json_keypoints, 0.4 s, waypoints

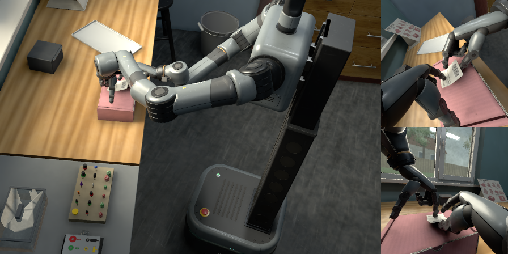R 591 34 850, 56 47 -68, 83 -34 45, 6, tips 16 38 124, 26 77 127, 6 44 69, -13 41 61. L 630 108 850, -7 13 -99, -49 86 15, 67, tips 17 13 122, 28 -97 126, 6 -44 75, -13 -40 66. Base. Camera 51 1261 2095, 13 -66 -74, -94 -32 11
{"right": {"points": [524.1, -22.2, 931.3, 580.4, 38.7, 843.7, 602.4, 29.8, 855.6], "thumb": [15.8, 37.7, 124.2], "index": [26.2, 77.4, 127.5], "middle": [5.6, 43.9, 68.5], "ring": [-13.3, 41.2, 60.9]}, "left": {"points": [638.3, 92.0, 968.5, 608.7, 145.1, 856.3, 650.9, 70.3, 843.3], "thumb": [16.7, 12.8, 121.6], "index": [28.2, -97.4, 125.6], "middle": [5.6, -43.7, 74.8], "ring": [-13.1, -40.0, 66.5]}, "base": [0.0, 0.0, 0.000]}

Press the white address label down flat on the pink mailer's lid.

{"right": {"points": [520.9, -23.2, 931.4, 577.5, 37.6, 843.8, 598.9, 28.9, 855.4], "thumb": [15.5, 38.5, 124.0], "index": [26.4, 77.2, 128.1], "middle": [5.6, 43.9, 68.6], "ring": [-13.3, 41.2, 61.4]}, "left": {"points": [638.4, 93.5, 961.7, 608.2, 147.3, 850.7, 648.5, 76.1, 836.3], "thumb": [16.8, 12.8, 121.6], "index": [27.8, -90.2, 126.7], "middle": [5.6, -43.7, 74.9], "ring": [-13.0, -39.3, 66.2]}}
